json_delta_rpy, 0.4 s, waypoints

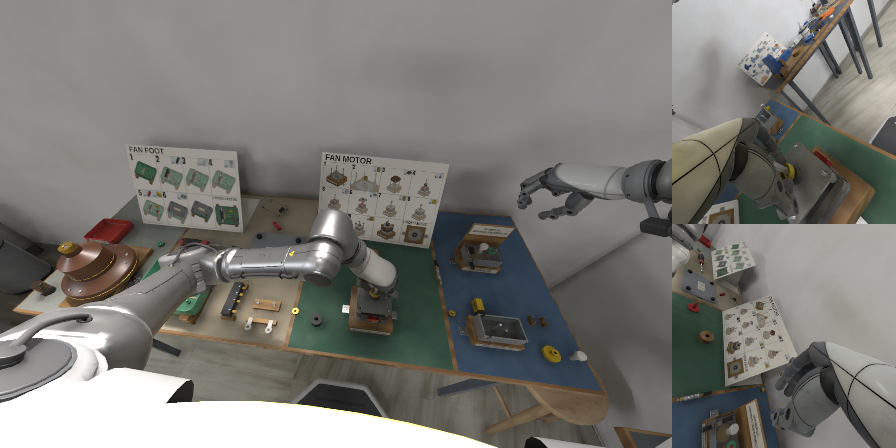R 542 -388 328, 27 -8 -96, 71 69 14, 24, tips 15 30 134, 25 70 135, 7 71 135, -11 44 71. L 390 -59 136, 14 -5 -99, 25 97 -2, 10, tips 17 -32 122, 18 -70 124, 6 -48 72, -11 -45 64. Base. Head 7 49. Camera 132 8 682, 65 9 -75, 13 -99 0

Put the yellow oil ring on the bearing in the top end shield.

{"right": {"position": {"x": 0.1, "y": 0.2, "z": 0.0}, "rotation": {"roll": 0.1, "pitch": 0.3, "yaw": -0.4}, "grip": 0.24, "thumb": {"thumb_x": -0.1, "thumb_y": -0.3, "thumb_z": -0.1}, "index": {"index_x": 0.0, "index_y": -0.5, "index_z": 0.0}, "middle": {"middle_x": 0.0, "middle_y": -0.1, "middle_z": -0.6}, "ring": {"ring_x": 0.0, "ring_y": 0.0, "ring_z": -0.3}}, "left": {"position": {"x": -2.7, "y": -0.6, "z": -2.1}, "rotation": {"roll": 0.0, "pitch": -0.1, "yaw": 0.0}, "grip": 0.00, "thumb": {"thumb_x": -0.1, "thumb_y": -4.3, "thumb_z": -0.8}, "index": {"index_x": 0.9, "index_y": 5.0, "index_z": -1.9}, "middle": {"middle_x": 0.0, "middle_y": 0.0, "middle_z": 0.3}, "ring": {"ring_x": 0.0, "ring_y": 0.2, "ring_z": 0.0}}, "base": {"forward": 0.3, "left": 0.1, "turn_left": 0.0}}
